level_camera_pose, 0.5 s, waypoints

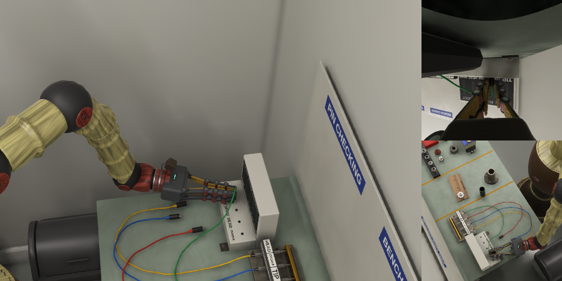R 82 1334 984, 99 10 -12, 12 2 99, 12. Camera 1400, 2 75 66, 100 -3 0
R521833496599510488512502599012

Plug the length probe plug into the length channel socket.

R520833496599510488512502599025
